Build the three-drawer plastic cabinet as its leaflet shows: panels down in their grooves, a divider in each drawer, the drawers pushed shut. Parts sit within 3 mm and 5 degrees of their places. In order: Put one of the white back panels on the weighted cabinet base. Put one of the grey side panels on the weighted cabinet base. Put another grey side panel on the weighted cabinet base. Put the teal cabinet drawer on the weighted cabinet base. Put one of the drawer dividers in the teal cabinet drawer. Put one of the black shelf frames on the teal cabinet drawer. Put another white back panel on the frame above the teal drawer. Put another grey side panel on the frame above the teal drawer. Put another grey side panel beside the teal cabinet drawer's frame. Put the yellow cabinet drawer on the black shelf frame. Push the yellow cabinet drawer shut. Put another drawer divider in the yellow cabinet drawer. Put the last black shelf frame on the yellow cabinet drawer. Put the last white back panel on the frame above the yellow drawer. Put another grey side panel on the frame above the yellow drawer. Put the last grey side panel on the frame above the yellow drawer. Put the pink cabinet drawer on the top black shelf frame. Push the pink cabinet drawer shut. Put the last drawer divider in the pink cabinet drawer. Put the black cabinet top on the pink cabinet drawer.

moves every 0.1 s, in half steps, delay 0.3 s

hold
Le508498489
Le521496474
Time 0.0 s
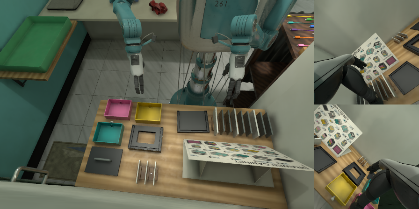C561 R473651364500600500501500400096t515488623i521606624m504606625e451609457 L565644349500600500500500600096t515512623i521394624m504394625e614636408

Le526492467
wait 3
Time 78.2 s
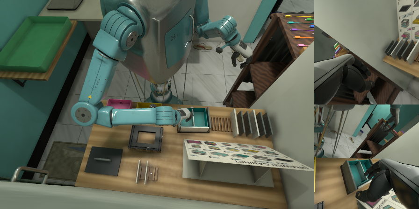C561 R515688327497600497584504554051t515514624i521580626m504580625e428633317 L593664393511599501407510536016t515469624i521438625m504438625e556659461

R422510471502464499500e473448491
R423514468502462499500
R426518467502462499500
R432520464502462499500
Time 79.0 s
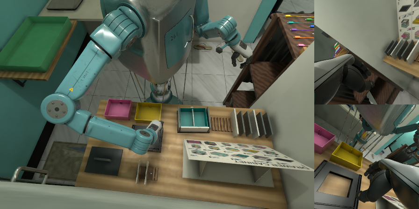C561 R484693313499600498544502590052t515514624i521580626m504580625e418611310 L593664393511599501407510536016t515469624i521438625m504438625e556658462

R465540473500470500500
R481540483500478500500
R491534491501488502500
R496522497499494503500
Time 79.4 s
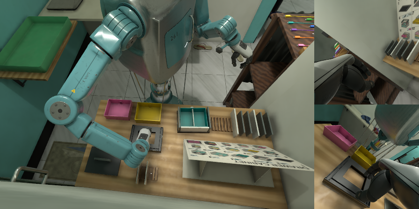C561 R473699306501600500519500598052t515514624i521580626m504580625e420613310 L593664393511599501407510536016t515469624i521438625m504438625e556658462

R499508498498498501500
hold
R500500500
hold
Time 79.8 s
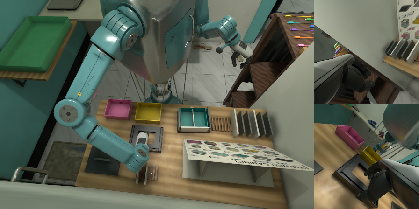C561 R471705304500600500510500599052t515514624i521580626m504580625e423619311 L593664393511599501407510536016t515469624i521438625m504438625e556658461

hold
R499516503500502500500
R498530501t500504500i500497500m500498500
R500532500500502500500t500506500i500495500m500495500
R500526500i500495500
R500516500t500505500i500494500m500495500
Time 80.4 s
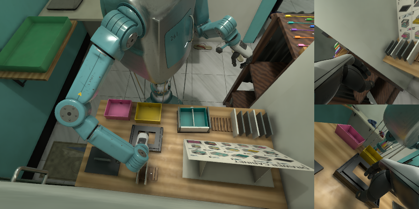C561 R471707304500600500511500599051t515514624i521580626m504580625e423620311 L593663393511599501407510536016t515469624i521438625m504438625e556658461

R500506500t500504500i500494500m500496500
Rt500504500i500494500m500496500
Rt500504500i500494500m500496500
Rt500504500i500498500m500496501
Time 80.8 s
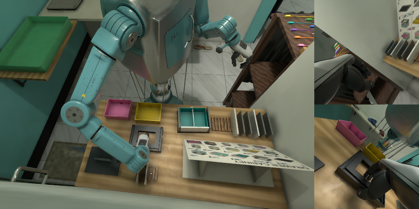C561 R471712304500600500512500599039t516520624i521574626m504574625e425624313 L593664393511599501407510536016t515469624i521438625m504438625e556658461

Rt500499500m500496501
Rt500502499i500496499m501500500
Rt500506499i500493499m500499499
Rt500511498i500492498
Rt501513498i500492498m500497499
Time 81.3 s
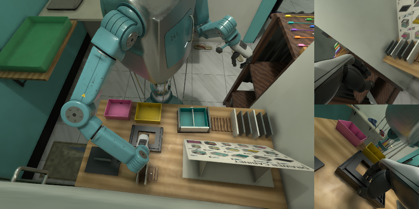C561 R471712304500600500512500599034t515521625i521570626m504570626e425624313 L593664393511599501407510536016t515469624i521438625m504438625e556658461

hold
R500490500i499492498
R500472500
R503454501
R511440504
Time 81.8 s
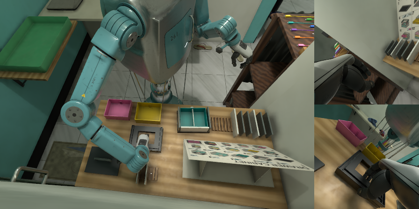C561 R471712304500600500512500599032t515522624i521569626m504570625e425624313 L593664393511599501407510536016t515469624i521438625m504438625e556658461

R525438510503498501500
R547444519504496503500
R568454527504494503500
R585464533503494501500
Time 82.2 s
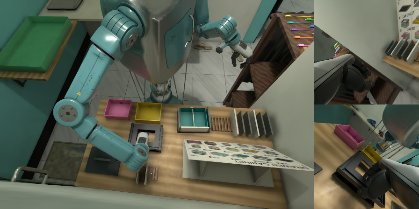C561 R472703304500600499512501599032t515523625i521569626m504570625e422618311 L593663393511599501407510536016t515469624i521438625m504438625e556658461

R595474536502496499500
R600482536501496497500
R601488534499496498500
R602488533496498497500
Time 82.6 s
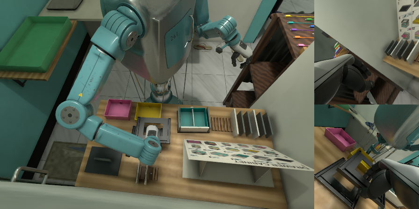C561 R485693310499600501508499600032t515523625i521569626m504570625e427620309 L593664393511599501407510536016t515469624i521438625m504438625e556658461

R601484534
R600478536499500498500
R595476536499498498500
R591480536
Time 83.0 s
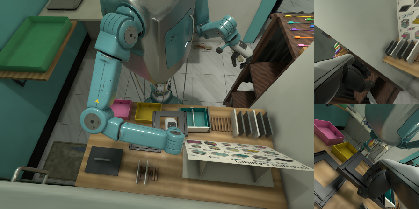C561 R506690317500600500506500600032t515523625i521569626m504570625e442632309 L593664393511599501407510536016t515469624i521438625m504438625e556658461

R579488531
R563500525502500499500
R542512518
R522522509500498500500
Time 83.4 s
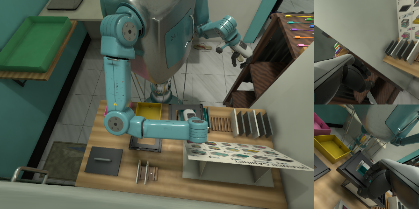C561 R527686324500600499505501600032t515523625i521569626m504570625e460638310 L593663393511599501407510536016t515469624i521438625m504438625e556658461

R508522503
R503512501
hold
hold
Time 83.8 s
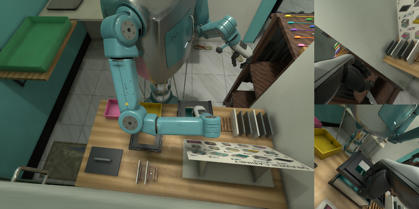C561 R536688328500600500504500600032t515523625i521569626m504570625e470641313 L593664393511599501407510536016t515469624i521438625m504438625e556658461

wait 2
R500502500
R500508500
R500512500502500499500
R500512500
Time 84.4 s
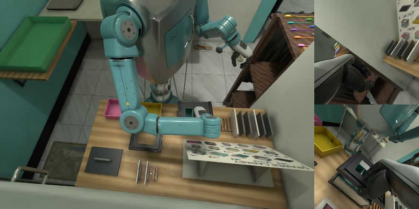C561 R537690328500600499504501600032t515523625i521569626m504570625e470641313 L593664393511599501407510536016t515469624i521438625m504438625e556658461

R500510500
R500510500501502502500
R499512498
R499512498
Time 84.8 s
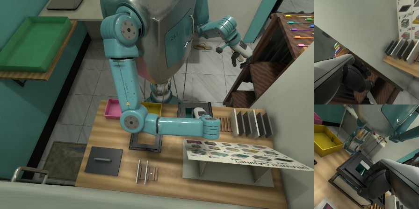C561 R537692328501600500504500600032t515523625i521569626m504570625e470641313 L593664393511599501407510536016t515469624i521438625m504438625e556658461

R500512500502500499500
R500512500
R500510500
R500510500
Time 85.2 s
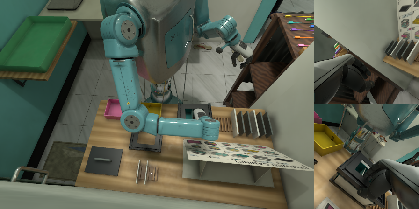C561 R537694328500600501505500600032t515523625i521569626m504570625e471642314 L593664393511599501407510536016t515469624i521438625m504438625e556658461

R500510500
R500510500
R500508500
R500506500
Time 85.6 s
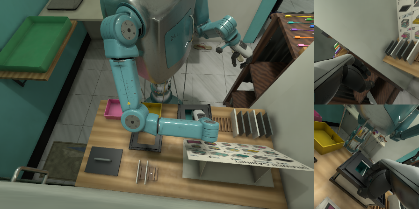C561 R537697328500600501505499600032t515523625i521569626m504570625e471642315 L593664393511599501407510536016t515469624i521438625m504438625e556658461

R501506502
R501506502
R500506500
R500506500
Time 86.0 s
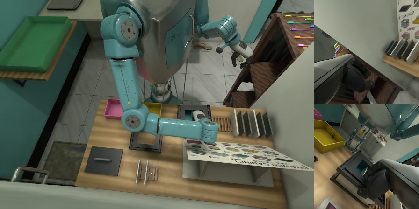C561 R537698328500600501505499600032t515523625i521569626m504570625e471643315 L593664393511599501407510536016t515469624i521438625m504438625e556658461

R500506500
R500506500
hold
hold
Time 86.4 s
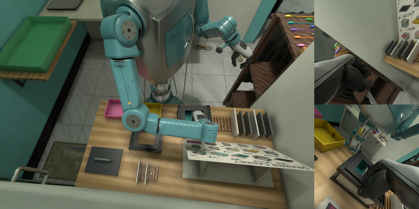C561 R537700328500600501505499600032t515523625i521569626m504570625e471643316 L593664393511599501407510536016t515469624i521438625m504438625e556658461

hold
R500504500t501508498i500494499m500498499
Rt500502500i500498500m500499500
R500502500t500499500i500501500m500501500
Rt500499500i500501500m500502500
Rt500498500i500502500m500503500
Rt500498500i500503500m500503500
Rt500494500i500508500m500506500
Rt500495500
Rm500504500
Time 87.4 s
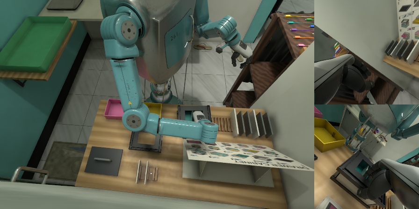C561 R537701328500600501505499600036t515521625i521570626m504572625e472643316 L593664393511599501407510536016t515469624i521438625m504438625e556658461

Rt500499500
hold
hold
hold
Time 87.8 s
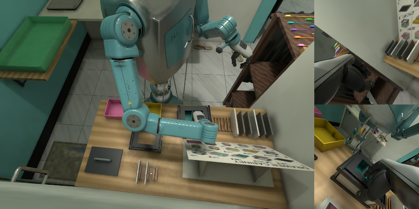C561 R537701328500600501505499600048t515515625i521578626m504578625e472643316 L593663393511599501407510536016t515469624i521438625m504438625e556658461

hold
R498486501
R500472500500502500500t500504500i500496500m500497500
R502460499502506499500t500509500i500490500m500492500
R506456499504510498500t500513500i500487500m500488500
R516458501505518496500t500512500i500487500m500488500
R526466503506526495500t500504500i500492500m500495500
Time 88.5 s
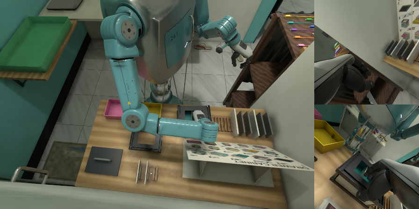C561 R537698328500600501505499600047t515516625i521578626m504577625e471643315 L593664393511599501407510536016t515469624i521438625m504438625e556658461

R537478502506532495500t500504500i500496499m500495500
R543488502505536493500t500503499i500497499m500499500
R544496503507538492500t501507498i500495498m500497499
R545500505507536492500t500501500i501500500m500499500
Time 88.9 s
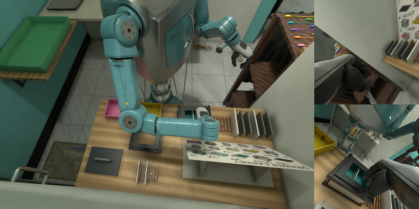C561 R540689329503600504518496598021t515528625i521563626m504565625e469642314 L593664393511599501407510536016t515469624i521438625m504438625e556658461

R547504506507536492500t500503500i500499500m500498500
R546504504507536492500t500505499i500498500m500498500
R546504507507536492500t500499500i500502500m499500500
R546502507505536493500m500501500
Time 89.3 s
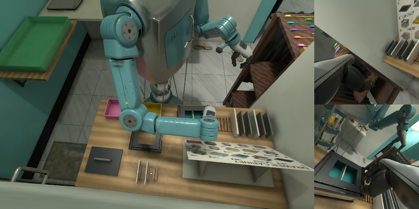C561 R550688329509599507542489590013t516533623i521559624m504563625e469644317 L593663393511599501407510536016t515469624i521438625m504438625e556658461

R546502509505536493500
R546502507507538492500
R544500508507538492500
R544500508505536493500
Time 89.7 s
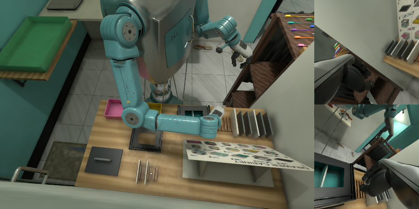C561 R560688331516598509564483575013t515533624i521561625m504562625e470648321 L593663393511599501407510536016t515469624i521438625m504438625e556658461

R544498508505536493500
R543498506507536492500
R541496507506536490500
R540496505505536491500
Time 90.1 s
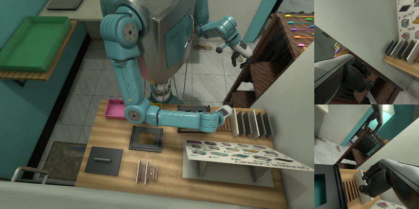C561 R570689332523597508581476554016t515531624i521562625m504563625e472651327 L593663393511599501407510536016t515469624i521438625m504438625e556658461

R540496505504538494500
R539498503505538493500
R538504504505536491500e515512546
R535510503503536492500e515508540
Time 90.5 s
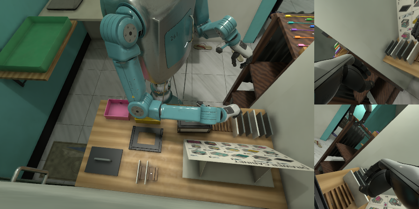C561 R579688333531595506590469530016t515531624i521562625m504563625e474655336 L593663393511599501407510536016t515469624i521438625m504438625e556658461

R530520503504532494500e513508536
R521532503504526494500e509506531
R510538502502516495500e502504513
R503534501501508497500e497500495
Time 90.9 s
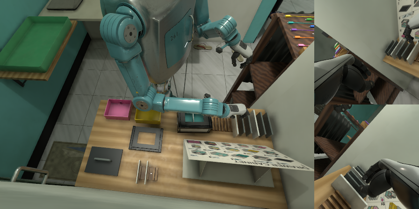C561 R587688334536593500593464504016t515531624i521562625m504563625e478658345 L593663393511599501407510536016t515469624i521438625m504438625e556658462

R500522500e498498487
Re498496487
R500502500
hold
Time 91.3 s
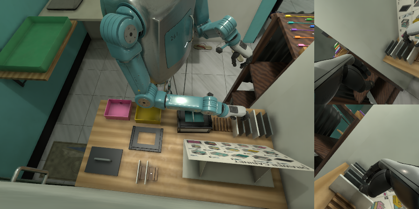C561 R590696334539592497592461491016t515531624i521562625m504563625e478659348 L593664393511599501407510536016t515469624i521438625m504438625e556659461

hold
hold
R500512500498500501500
R498524501
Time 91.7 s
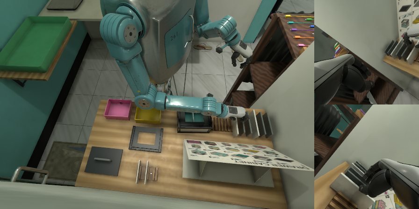C561 R590697334539592497591461490016t515531624i521562625m504563625e478658347 L593663393511599501407510536016t515469624i521438625m504438625e556658462

R498530501
R500528500t500502500i500499500m500497500
R500524500t500504500i500497500m500495500
R500520500
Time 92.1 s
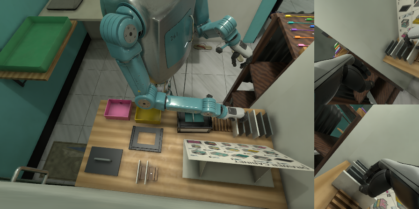C561 R590700334539592496592461491016t515531624i521562625m504563625e478658347 L593664393511599501407510536016t515469624i521438625m504438625e556658462

R498512501501500511500t500504500i500496500m500495500
R496504500501500521500t500503500i500496500m500495500
R496498500503500525500t500503500m500495500e519492484
R494498501502500523500t500499500i500496500m500499500e518490473
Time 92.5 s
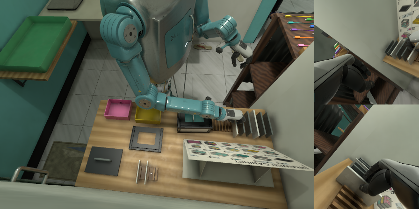C561 R590705334538592496592462491009t515535624i521560625m504558625e479658347 L593664393511599501407510536016t515469624i521438625m504438625e556658462

R496500500501500515500i500496500
Ri500496500m500501499
Rt500503499i500499499m500498499
Rt500509498i499496498m500496499
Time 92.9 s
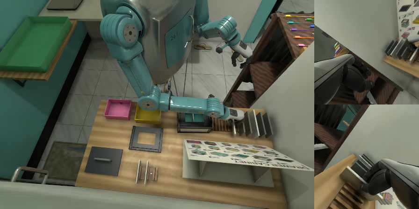C561 R588705334522597498597477490006t515535624i521556625m504555626e482657344 L593664393511599501407510536016t515469624i521438625m504438625e556658462

Rt501515496i499493497m500494498
R497492499t501516495i499491497
R494474501i499491496m500494497e491496478
R488456499501494502500i499490496m500493497e486490458
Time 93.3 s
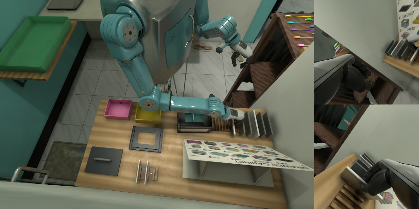C561 R588705334521598498597479490004t515536624i521555625m504555625e483656344 L593663393511599501407510536016t515469624i521438625m504438625e556658461

R483440497499484503500
R477436498500472504500
R473440495500466504500
R470450492500462504500
